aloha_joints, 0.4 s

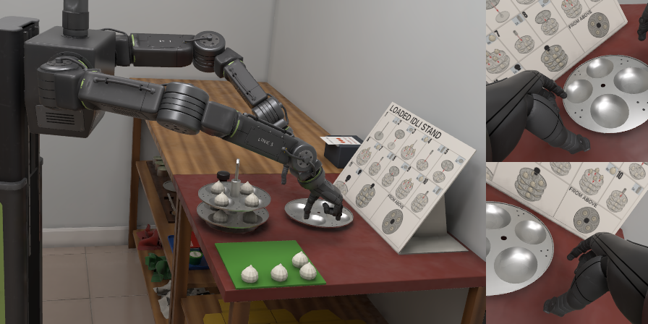R joints 94 27 -123 56 110 -29 20, 706 -182 54, -4 18 -98, 99 15 -1, 45, tips 13 0 104, 12 79 105, 5 37 62, -8 34 55, -18 33 50. L joints 97 13 -119 73 67 -40 88, 658 2 67, 1 -26 -97, -100 -7 1, 45, tips 13 0 105, 12 -79 106, 5 -36 62, -8 -34 55, -18 -33 50. Torso joints 718. Base. Camera 463 -1672 703, 2 94 -33, 100 1 9
[1.690, 0.229, -2.085, 1.266, 1.177, -0.699, 1.528, 0.56, 0.013, 0.000, 0.105, 0.012, -0.079, 0.106, 0.005, -0.036, 0.062, -0.008, -0.034, 0.055, -0.018, -0.033, 0.050, 1.646, 0.467, -2.147, 0.985, 1.915, -0.508, 0.357, 0.56, 0.013, 0.000, 0.104, 0.012, 0.079, 0.105, 0.005, 0.037, 0.062, -0.008, 0.034, 0.055, -0.018, 0.033, 0.050, 0.718, 0.000, 0.000, 0.000]

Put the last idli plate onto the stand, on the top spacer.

[1.589, 0.151, -2.048, 0.961, 1.282, -0.715, 1.269, 0.55, 0.013, 0.000, 0.105, 0.012, -0.079, 0.106, 0.005, -0.036, 0.062, -0.008, -0.034, 0.055, -0.018, -0.033, 0.049, 1.614, 0.372, -2.160, 0.863, 1.905, -0.515, 0.421, 0.56, 0.013, 0.000, 0.104, 0.012, 0.079, 0.105, 0.005, 0.037, 0.062, -0.008, 0.034, 0.055, -0.018, 0.033, 0.050, 0.718, 0.000, 0.000, 0.000]
